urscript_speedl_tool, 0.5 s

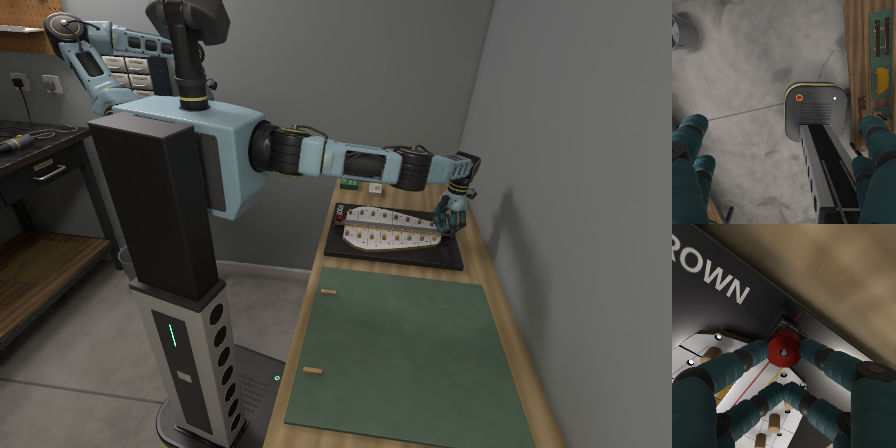R 386 621 978, -7 100 -4, 49 0 -87, 20, tips 18 -18 130, 19 18 131, -19 5 127, -19 -6 127. L -424 385 1191, 0 100 0, 94 0 -35, 112, tips 19 66 131, 19 -66 131, -19 -66 131, -19 66 131. Base. Camera 678, 3 54 84, 100 -5 0

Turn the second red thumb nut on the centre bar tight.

speedl(in_tool([0.018, -0.031, 0.001, 0.18, -0.01, 2.15]), a=5) # right
rq_move(244) # right
set_thumb([0.000, 0.000, 0.000]) # right
set_index([0.000, 0.000, 0.000]) # right
set_middle([0.000, 0.000, 0.000]) # right
set_ring([0.000, 0.000, 0.000]) # right
speedl(in_tool([0.000, 0.000, 0.000, 0.00, 0.00, 0.00]), a=5) # left
rq_move(0) # left
set_thumb([0.000, 0.000, 0.000]) # left
set_index([0.000, 0.000, 0.000]) # left
set_middle([0.000, 0.000, 0.000]) # left
set_ring([0.000, 0.000, 0.000]) # left
set_base([0.000, 0.000, 0.000])
